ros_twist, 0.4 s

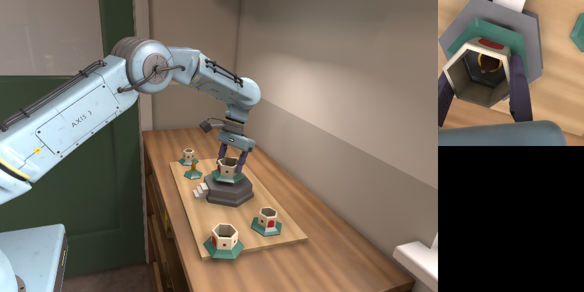R 597 244 102, -33 -16 -93, -47 88 1, 57. Camera 317 -457 464, 33 86 -39, 94 -34 6

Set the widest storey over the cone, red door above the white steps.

twist: {linear: {x: 0.000, y: -0.003, z: -0.020}, angular: {x: 0.00, y: 0.00, z: 0.00}}
gripper: {position: 0.048}
